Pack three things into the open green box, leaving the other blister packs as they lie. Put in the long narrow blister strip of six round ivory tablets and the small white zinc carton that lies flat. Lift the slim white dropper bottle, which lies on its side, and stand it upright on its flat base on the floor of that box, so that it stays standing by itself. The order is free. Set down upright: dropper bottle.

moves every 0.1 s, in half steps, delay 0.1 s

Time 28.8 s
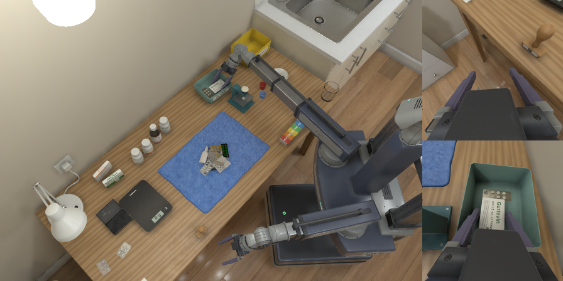C562 R508914559448572455435499576062e556868568 L512915328435574485479500598080e577868343

R487444484479498523500
R474438467478496526500
R461442449479494523500
R446460427487490516500
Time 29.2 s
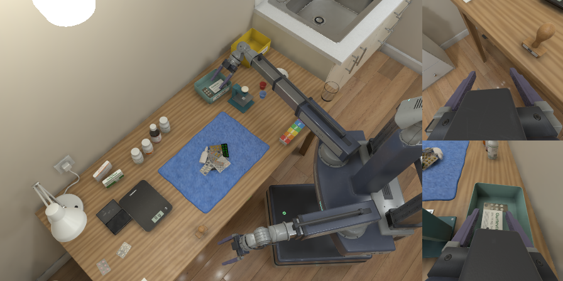C562 R503902553437554444433500574062e557868568 L512915328435574485479500598080e577868343

R435480409494488507500
R429492393496486501500
R429494382498484501477
R435496375500484500500
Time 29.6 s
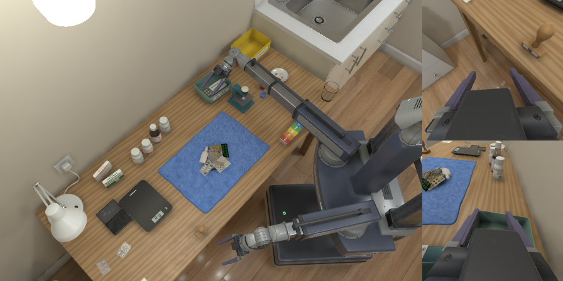C562 R491900535441550437427500568062e543868554 L512915328435574485479500598080e577868343

R442498372500484500500
R457498371500484500500
R469498369500484500500
R483496363500484500500
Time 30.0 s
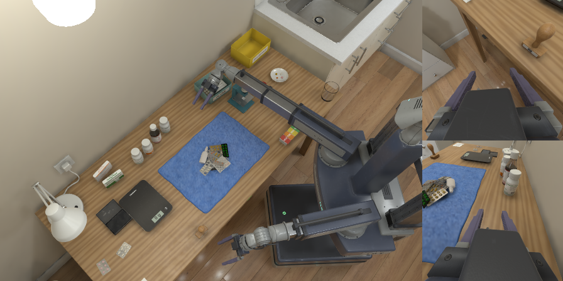C562 R479900509449550430419500559039e530868534 L512915328435574485479500598080e577868343

R496496362500484500500
R511496361500484500500
R521498361500484500500
R529504364504484499500
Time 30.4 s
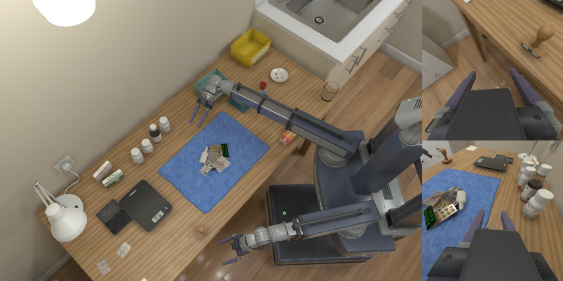C562 R479900480457550425413500549039e528868511 L512915328435574485479500598080e577868343

R535512373507484497500
R534520388511486496500
R532526406513490495500
R523522433513492495500
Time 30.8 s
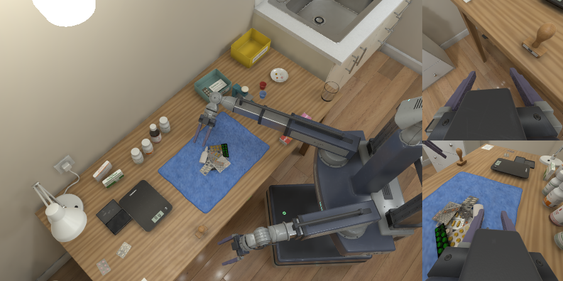C562 R486903455466556424408500540039e531868491 L512915328435574485479500598080e577868343

R518516452509494495500
R510508475
R506502487502498499500
hold
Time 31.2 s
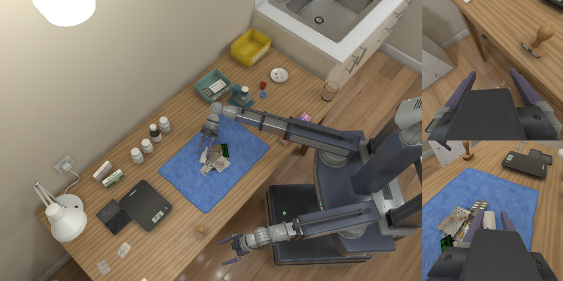C562 R489906446471561426407500537039e531868484 L512915328435574485479500598080e577868343

hold
hold
R500500500501500497500
R500504500502500495500
R500508500503500492500
